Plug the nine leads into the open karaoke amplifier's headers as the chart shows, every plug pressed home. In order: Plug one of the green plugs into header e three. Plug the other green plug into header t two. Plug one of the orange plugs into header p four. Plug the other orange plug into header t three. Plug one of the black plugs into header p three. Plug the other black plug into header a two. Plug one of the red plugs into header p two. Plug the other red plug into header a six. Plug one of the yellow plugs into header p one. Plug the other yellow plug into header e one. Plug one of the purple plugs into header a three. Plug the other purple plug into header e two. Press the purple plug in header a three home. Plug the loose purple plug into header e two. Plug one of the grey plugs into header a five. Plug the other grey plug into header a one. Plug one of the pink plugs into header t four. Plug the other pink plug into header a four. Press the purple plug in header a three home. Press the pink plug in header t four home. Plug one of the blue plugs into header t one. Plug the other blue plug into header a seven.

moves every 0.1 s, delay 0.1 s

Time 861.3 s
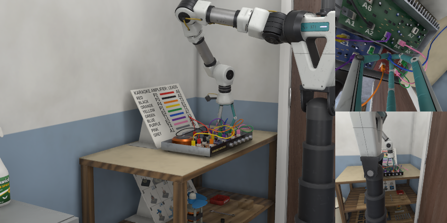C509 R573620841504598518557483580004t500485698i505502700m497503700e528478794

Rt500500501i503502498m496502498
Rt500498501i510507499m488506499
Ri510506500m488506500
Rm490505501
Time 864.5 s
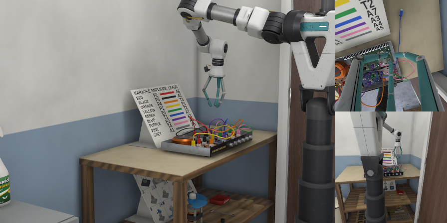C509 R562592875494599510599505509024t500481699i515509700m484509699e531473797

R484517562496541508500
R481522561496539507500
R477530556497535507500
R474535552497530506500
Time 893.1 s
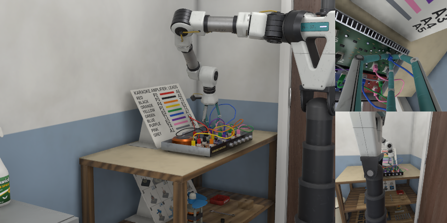C509 R557620863505595531555472578002t500486697i504502700m497502700e522491782

R502506499
R502508499t500522492
R502509500
R502508500
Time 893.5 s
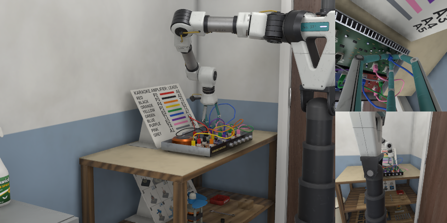C509 R557621863507595531555471578002t500486696i504503700m497503700e522492782

Ri464479478
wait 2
R502505500
R503504500499500501500t500515496i471483484m527483485
R503502500497500502500t500510498i477486488m522486489
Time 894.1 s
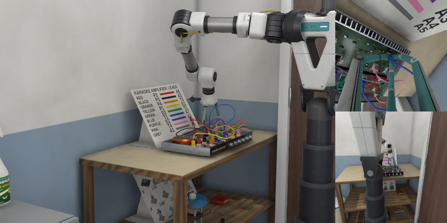C509 R557622863507595531555471578002t500487696i504503700m497503700e522492782

R504501501495500503500t500507499i481488491m518488491
R504501502493500504500t500505500i484490493m515490493
R504500502493500505500t500504500i486491494m513492494
R504500502493500505500t500504500i487493495m511493495
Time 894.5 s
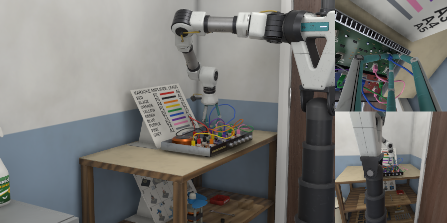C509 R557622864504596527556476579004t500484697i504502700m497502700e523491785

R503499501494500504500t500504500i489495495m509495496
Rt500502500i498500497m501500498
Rt500500501i508505499m491505500
Rt500499501i511507500m488507500
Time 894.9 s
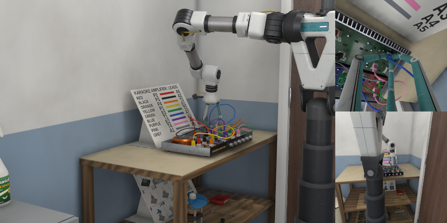C509 R557622864500598520557484581006t500483699i505502700m496502700e525491790

Rm489506500
Rt500499500i505503500
Rm498501500
hold
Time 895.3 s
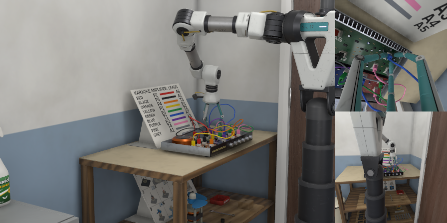C509 R557622864499598520557484581024t500482700i516509700m484509699e525491791

R502497499
R502494499
R501489499
R501484498
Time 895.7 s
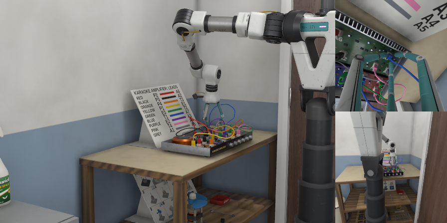C509 R557621864499598520557484581025t500481700i516509699m484509699e525490790

R500479497
R500475495
R499469494
R497465492
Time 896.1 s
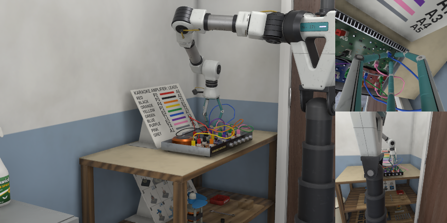C509 R557614863499598520557484581025t500481700i516509699m484509699e524488787

R497468492
R498479494
hold
hold
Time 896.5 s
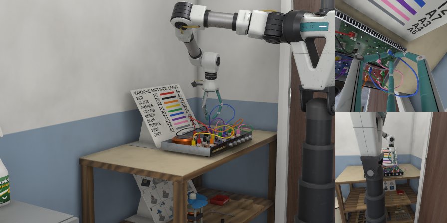C509 R555605861499598520557484581025t500481700i516509699m484509699e522484780

hold
hold
hold
R499485496t500498500i502501500m498501500
R497471492t500497500
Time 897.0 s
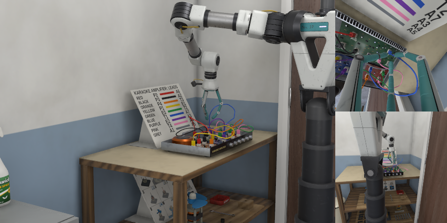C509 R555605861499598520557484581025t500481700i516509699m484509699e522484780

R495454487t500496500i504502500m496502500e499481475
R497444483t500498500i502501500m498501500
R499438482t500495500i505503500m495503500
R502436481t500498500i502501500m498501500
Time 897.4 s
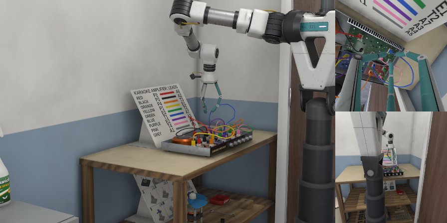C509 R553594858499598520557484581033t500477700i519511700m480511700e522478772

R506439480t500493500i506504500m494504500
R509444480t500498500i502501500m498501500
R511455483t500493500i506504500m494504500
R511466487i505503500m495503500
